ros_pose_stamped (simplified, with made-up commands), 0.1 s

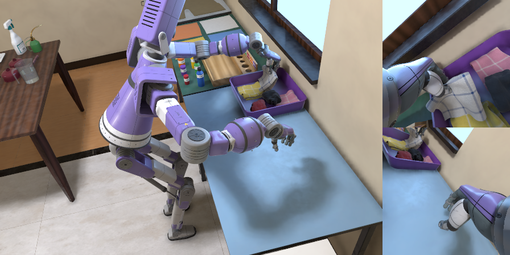R 506 -363 896, 3 1 -100, 87 50 3, 37, tips 15 21 124, 21 73 125, 4 73 125, -13 73 122. L 712 206 866, -6 0 -100, -100 1 6, 1, tips 15 -37 125, 21 -53 126, 4 -54 125, -13 -48 122. Base. Camera 67 -1238 1876, 7 75 -66, 97 -21 -13
right_pose: {position: {x: 0.5063, y: -0.3627, z: 0.8955}, orientation: {x: 0.501, y: 0.865, z: 0.013, w: 0.009}}
right_gripper: {position: 0.0366}
right_thumb: {thumb_x: 0.0147, thumb_y: 0.0211, thumb_z: 0.1243}
right_index: {index_x: 0.0215, index_y: 0.0726, index_z: 0.1252}
right_middle: {middle_x: 0.0041, middle_y: 0.0728, middle_z: 0.1254}
right_ring: {ring_x: -0.0130, ring_y: 0.0733, ring_z: 0.1218}
left_pose: {position: {x: 0.7116, y: 0.2062, z: 0.8656}, orientation: {x: 0.705, y: -0.709, z: -0.022, w: 0.023}}
left_gripper: {position: 0.0012}
left_thumb: {thumb_x: 0.0152, thumb_y: -0.0373, thumb_z: 0.1246}
left_index: {index_x: 0.0206, index_y: -0.0530, index_z: 0.1259}
left_middle: {middle_x: 0.0044, middle_y: -0.0539, middle_z: 0.1253}
left_ring: {ring_x: -0.0125, ring_y: -0.0480, ring_z: 0.1221}
base: {forward: 0.0000, left: 0.0000, turn_left: 0.000}

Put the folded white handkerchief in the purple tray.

right_pose: {position: {x: 0.5061, y: -0.3630, z: 0.8955}, orientation: {x: 0.501, y: 0.865, z: 0.013, w: 0.009}}
right_thumb: {thumb_x: 0.0150, thumb_y: 0.0213, thumb_z: 0.1243}
right_index: {index_x: 0.0214, index_y: 0.0726, index_z: 0.1252}
right_middle: {middle_x: 0.0042, middle_y: 0.0727, middle_z: 0.1253}
left_pose: {position: {x: 0.7220, y: 0.2057, z: 0.8583}, orientation: {x: 0.704, y: -0.710, z: 0.008, w: -0.008}}
left_gripper: {position: 0.0000}
left_thumb: {thumb_x: 0.0153, thumb_y: -0.0395, thumb_z: 0.1242}
left_index: {index_x: 0.0204, index_y: -0.0510, index_z: 0.1246}
left_middle: {middle_x: 0.0044, middle_y: -0.0533, middle_z: 0.1251}
left_ring: {ring_x: -0.0125, ring_y: -0.0483, ring_z: 0.1221}
base: {forward: -0.0002, left: -0.0003, turn_left: 0.000}
